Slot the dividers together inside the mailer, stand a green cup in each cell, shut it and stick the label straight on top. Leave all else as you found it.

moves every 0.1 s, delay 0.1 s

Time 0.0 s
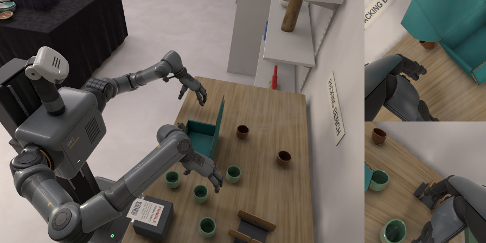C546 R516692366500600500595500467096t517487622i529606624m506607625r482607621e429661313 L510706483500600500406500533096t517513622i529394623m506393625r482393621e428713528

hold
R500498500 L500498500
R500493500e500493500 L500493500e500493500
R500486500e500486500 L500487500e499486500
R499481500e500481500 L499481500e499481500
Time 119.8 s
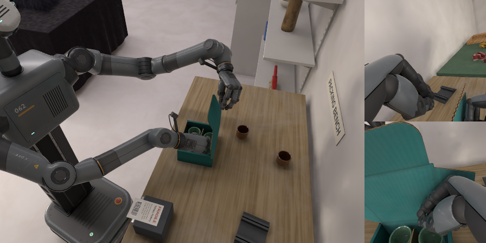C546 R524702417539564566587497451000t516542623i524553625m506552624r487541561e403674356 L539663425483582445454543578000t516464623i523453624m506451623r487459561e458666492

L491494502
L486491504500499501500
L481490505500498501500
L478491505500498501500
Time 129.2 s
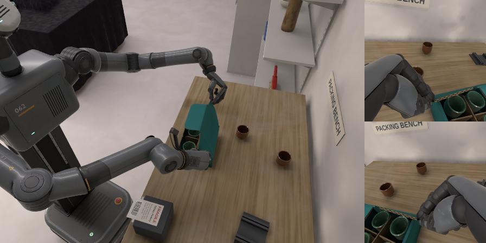C546 R516694393509571570597510477000t515544623i524551624m506553624r487541561e403651332 L536693466473570434405490528000t514462623i523455623m506453624r487458559e438672514

R492501521 L485501485t503496499
R494501522r500500501 L485501484m500503499
R496501523 L486501482r500500501
R497500523t502507498 L488500482t502495499i500498500m500499499
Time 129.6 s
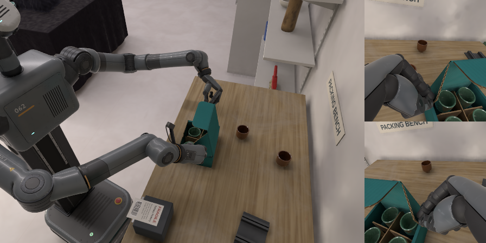C546 R513694400508570571597511478000t515544623i524551624m506552624r487541561e403652332 L530694461473570434405490529000t515463623i523454623m506453624r487459561e433675517

R499500520m500496498 L490500483t502493498i500499500m500499498
R500499515t503508497i500495498 L493500488t503492497i500500499m500500498r500500499
R500499508t503509497r500500499e503498504 L496500492i500502499
R500499504t503510496i500494498m500495498e501497501 Lt502492497m500503498
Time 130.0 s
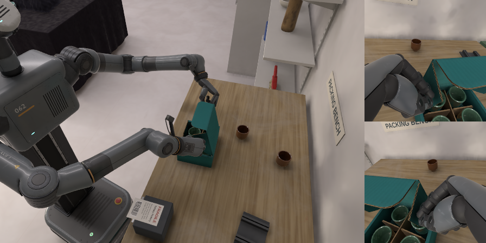C546 R512694408508570571597511478000t515544623i524552624m506552624r487541561e405653336 L525694454473570434405490529000t515461623i524452624m506451623r487459562e431677517

Rt503511496r500500498 Li500504498r500499499
Rt503509497i500495498m500496498r500501497 Lt503491497m500504498r500499498
Rt502502500i500499500m500499500 Lt502493498i500503499m500502499r500499497
Rt501502499r500501500 Lt502500501i500499501m500499501
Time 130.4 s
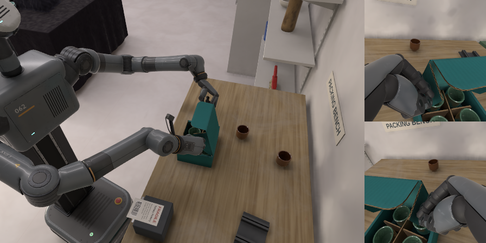C546 R512694409508570571597511478000t515544623i524552624m506552624r487542559e405652336 L525694453473570434405490529000t515460622i524452623m506452623r487458559e430677517

Rt501502499i500499500m500500499r500500502 Lt501501501r500500499
R499500498t501498499i500504500m500503500r500499502 L500500502t501504500i501494501m500495501r500500501
R498500494t501483501i502517502m500517501r500499504 L502500506t501515501i501484503m500484502r500501505
R496500487t501469501i503529502m500524501r500499505 L504500513t501526501i503467502m500474501r500501505
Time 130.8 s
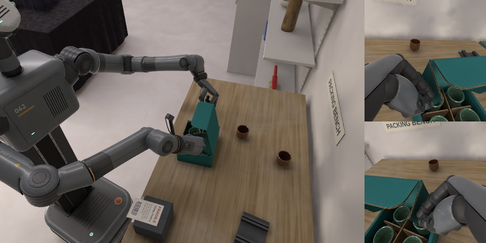C546 R512694409508570571597511478000t515542623i524552625m506553624r487542560e405652336 L525694454473570434405490529000t515463623i524451624m506450624r487458558e430677517

R495501478t500468500i503530500m500525500r500499506 L506500520t501526500i503468500m500473500r500501506
R495500474500499498500t500479499i502522498m500519499 L508499524500501498500i503474497m500479499r500501505
R497499473499498496500i501514497 L511498524499503496500
R503497477498496493500i500504499 L513497518498505494500i500497500
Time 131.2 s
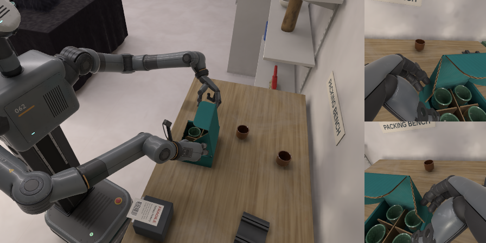C546 R510694401509570571597509479055t516511624i527583625m506580625r487540566e402653330 L528694462473570434405491529054t517489624i527417625m506420625r487459565e431676517

R509496483498494490500t501500500i500498500 L516496510497507491500i500502501m500498500
R513496490498492488500 L518495502496509488500
R516495492497491486500e506494506 L518495498496510486500
R516494494497491486500 L516495497496509486500
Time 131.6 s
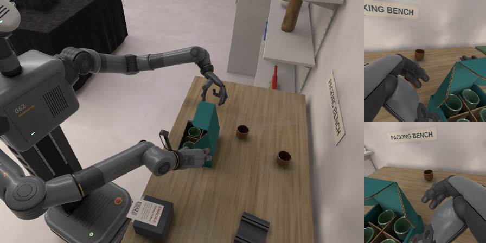C546 R513692393513571570599495487061t517508623i527586624m506585624r487540567e400652328 L535692467476570433408505539061t517492623i527414625m506415625r487460567e437675513

R514495495497493487500 L514495497496508488500
R510497496498495491500 L511497497497506491500
R507498498498496494500 L507497498499504494500
R504499499 L503498499500502497500
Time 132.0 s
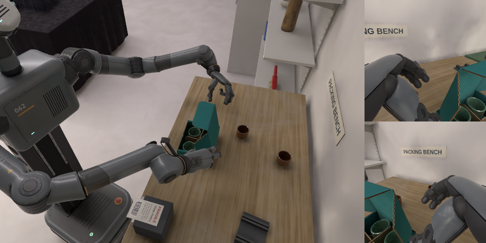C546 R520690391519570569597477498060t517509623i527585625m506585624r487540567e402652331 L541690465480570432416524549061t517492623i527415625m506415625r487460567e444674507

R501500500500499499500 L501499501500501499500
hold
hold
L500500499
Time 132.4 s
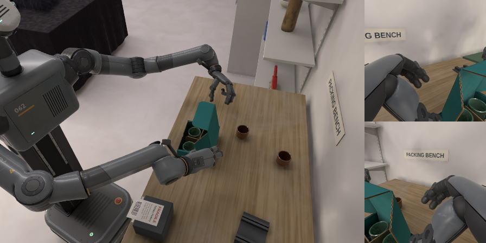C546 R521690391519570568596474500060t517509623i527585625m506585624r487540567e403654333 L542690465481571432418527551061t517492623i527415625m506415625r487460567e445674506

R501499501 L499500497
R502498504 L498499494
R503498509 L497498490500499500500
R504499514 L496498485
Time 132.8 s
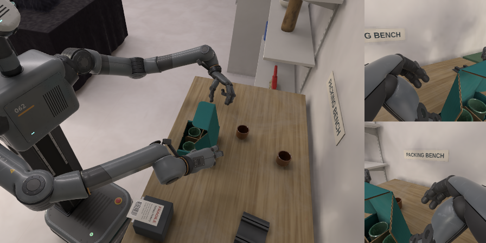C546 R521690391519570568597474500060t517509623i527585625m506585624r487540567e403653333 L542690464481571432418526551061t517492623i527415625m506415625r487460567e445674506

R506499517499501500500 L495499481
R506499519 L495500479
R505499519 L494500480
R503500519 L493500482
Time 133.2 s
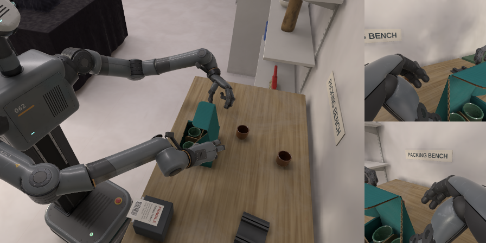C546 R524689398519571568597474500060t517509623i527585625m506585624r487540567e406652338 L540689457481571432417526550061t517492623i527415625m506415625r487460567e443677505

R502500517500500499500e505496509 L493500484
R500500516 L492500486t500499501
R500500512 L493500489
R500501511 L494501491
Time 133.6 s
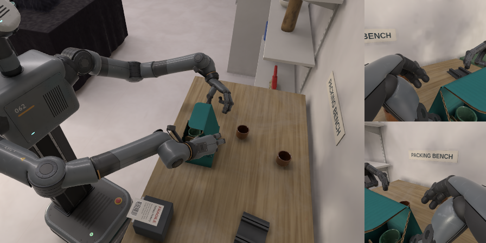C546 R525690406520571568596473500061t516508623i527585625m506585624r487540567e409651342 L537689450481571432418526550061t516492623i527415625m506415625r487460567e441680506

R499501508t502501501 L495501494t502499500
R498501505 L495502496e495501504
R496502503 L494503498t503498500
R494504503 L493503500
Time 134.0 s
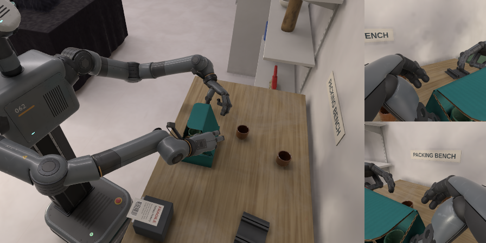C546 R524690409520571568596473500062t515507624i527585625m506585624r487540567e409651344 L535690447481571432418526550061t515492624i527415625m506415625r487460567e439681506

R493506502t503502500 L492505500
R491508503 L490508501t504499501
R488511503 L487511502
R486514504t503501500 L486514503t504499500
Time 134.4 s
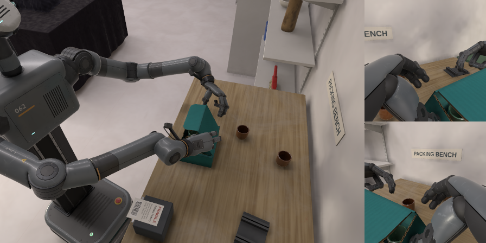C546 R521693410520571568596473500061t516508624i527585625m506585624r487540567e407654341 L532692448481571432418526550060t516491624i527415625m506415625r487460567e436682508

R485517503 L486517504
R486519502 L487518505
R487520500 L489520506
R489520499 L491520506
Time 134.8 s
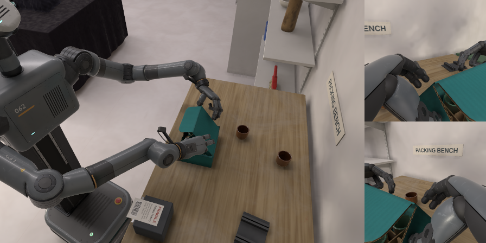C546 R515699411520571568596473500060t518509624i527585625m506585624r487540567e403662339 L526699450481571432417526550059t519491624i527415625m506415625r487460567e430686510

R493516497 L495517506t500500501
R496513497 L498513505t499500500
R498510497t500500501m500497500 L499510504500500500500m500502500
R499507498t500501500 L499507502m500502500
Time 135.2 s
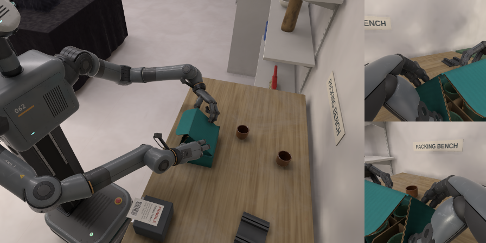C546 R512706410520571568596473500063t518508624i527585625m506589624r487540567e400668338 L524706452482571432418527550062t518492624i527415625m506412625r487460567e426688510

Rt499504500i500498500m500498500 Lt500494500i500503500m500504500r500500499
Rt499507499i500496500m500497500r500500498 Lt500494500r500500497
Rr500500497
Lr500500497
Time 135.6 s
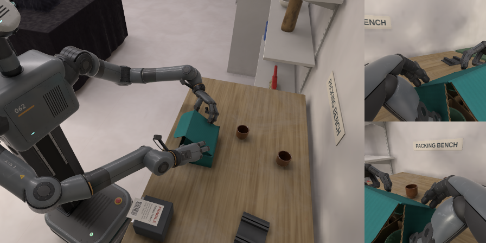C546 R512707410520571568596473500056t517513624i527583625m506588624r487540566e399669338 L523707453482570431418527550057t517489624i527417625m506412625r487460565e426688510

Rr500500497 L501501501r500500497
R500501499499499500500r500501498 L502500503r500499498
R499500500497497499500e505486496 L503498507
R499497500495494498500 L503493513500500498500
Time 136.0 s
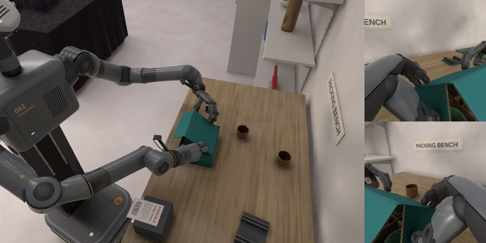C546 R512707410520571568596473501053t517515623i527581625m506588624r487541562e400668338 L524707453482571432418527550056t517487624i527418625m506412625r487459562e426688510

R498495501493491497500t500504500i500496500m500494500 L502488517499501496500t500496500i500504500m500506500
R498494501493492497500m500494500 L500488514499502495500t500494499i500505499m500506499
R498497500496496499500t500504500i500496500m500494500 L499493507t500501500i500501500m500501500r500501503
Rt500504500i500496500m500495500 L499497502500501499500t500502500i500501500m500502500r500501505
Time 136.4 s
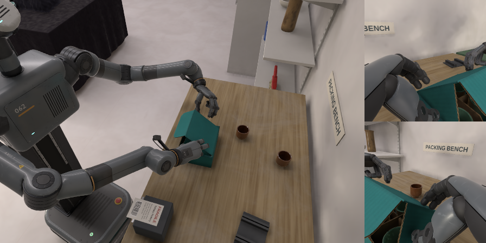C546 R511706410516576563594469513048t517518623i527580625m506584625r487541562e404655336 L525704459484571431420532551047t517483623i527421625m506419625r487459562e426687511

Rt500496500i500500501m500495500r500499505 L500499500
Ri500501500m500495500 Lm500502500
Ri500501500m500494500
R500500500500500500500m500494499
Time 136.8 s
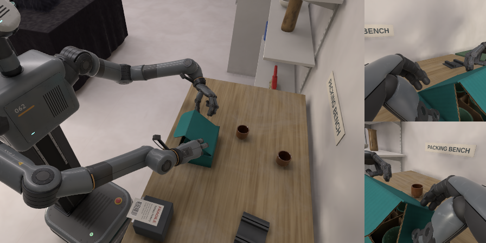C546 R511706410516577562594469514048t517517623i526579625m506583625r487540566e405653336 L525703460484571431421532552048t517485623i526421625m506420625r487460566e426687511

Rm500493499
hold
Rm500494499
Rm500494499
R498500501499499500500m500494499 L499497502500500499500
R497499502496495499500m500494499 L497491506499502495500
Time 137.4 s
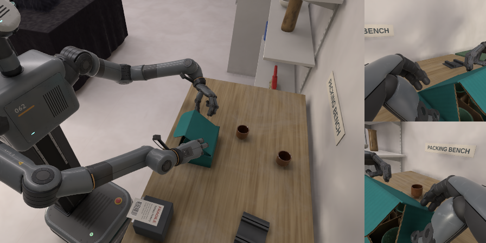C546 R511706410516577562594469515048t517515623i526579625m506580625r487540567e405653336 L525703460484571431421532552048t517485623i526421625m506421625r487460566e427687511

R496497501492492497500 L494485509498504490500
R497493499490490496500m500495499e516444521 L490480509497506486500
R496492499489488496500m500497499e512450527 L485478506496507484500
R497491499489487495500 L482479500496508484500
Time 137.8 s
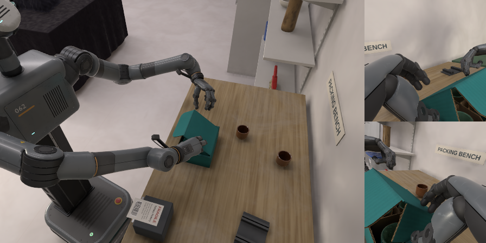C546 R510704410512583555590467530046t517515623i526579625m506576624r487540567e410636341 L521696463492571430431546555048t517485623i526421625m506421625r487460566e424687512

R496492499489487495500m500500499 L481480494496508483500
R496493500489488495500m500502501 L480482489496508483500
R497493500489488495500i500499500m500504501e501489509 L479485486496508483500
R497494500490489496500e502494507 L479489483496508483500
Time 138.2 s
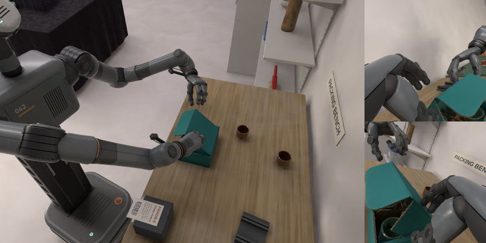C546 R508701410510590542579467551047t517515623i527580625m506576624r487540567e412624350 L513688460502568427452565559048t517485623i526421625m506421625r487460566e419692511

R497495500492491497500m500502500e500495504 L480493480495507483500
R497497501494494498500e501498502 L480496477495508483500
R498499501497496499500 L482499476496508484500
R499499500499498499500i500498499 L486504476497507485500
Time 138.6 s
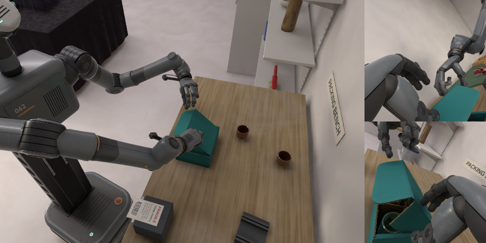C546 R507700409509594533571471564048t517515623i527580625m506579624r487540567e413622352 L504685450511560421481579558048t517485623i526421625m506421625r487460566e413698504

L491509480498505488500
R499501500i500497499 L497514486498503493500
Re500503497 L503516491499502497500
R499502501 L507517495
